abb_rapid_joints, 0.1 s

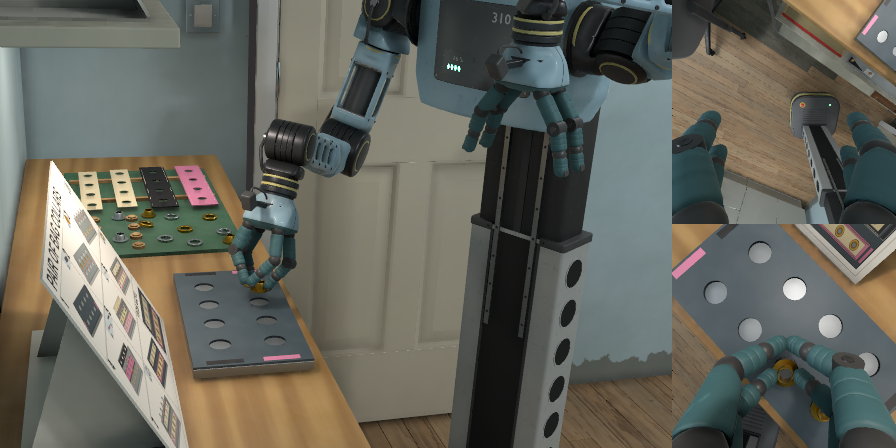R joints 13 10 -25 104 10 -86 102, 508 -111 925, 40 12 -91, 27 -96 0, 0, tips 19 -4 131, 19 9 130, -19 17 131, -19 -14 131. L joints 126 65 -110 109 109 -98 133, 431 290 1209, 0 0 -100, 0 -100 0, 112, tips 19 66 131, 19 -66 131, -19 -66 131, -19 66 131. Torso joints 816. Base. Camera 1382 870 1494, -69 -64 -34, -69 72 5
T_ROB_R: MoveAbsJ [12.7,9.9,-25.2,103.6,9.9,-86.1,102.1], vmax, fine, tool0;
T_ROB_R: g_MoveTo 0.0;
T_ROB_R: Set_thumb [18.6,-4.2,130.9];
T_ROB_R: Set_index [18.6,8.9,130.4];
T_ROB_R: Set_middle [-18.6,16.6,131.1];
T_ROB_R: Set_ring [-18.6,-13.5,131.5];
T_ROB_L: MoveAbsJ [126.4,64.7,-109.9,108.7,108.5,-97.8,132.7], vmax, fine, tool0;
T_ROB_L: g_MoveTo 111.7;
T_ROB_L: Set_thumb [18.6,66.1,131.0];
T_ROB_L: Set_index [18.6,-66.1,131.0];
T_ROB_L: Set_middle [-18.6,-66.1,131.0];
T_ROB_L: Set_ring [-18.6,66.1,131.0];
Set_torso [816.4];
Set_base [0.0,0.0,0.0];

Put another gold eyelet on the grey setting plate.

T_ROB_R: MoveAbsJ [12.6,10.0,-25.3,103.3,9.9,-85.7,102.1], vmax, fine, tool0;
T_ROB_R: Set_thumb [18.6,-2.0,130.0];
T_ROB_R: Set_index [18.6,5.4,128.8];
T_ROB_R: Set_middle [-18.6,9.7,128.9];
T_ROB_R: Set_ring [-18.6,-6.5,129.0];
Set_base [-0.1,-0.1,0.0];
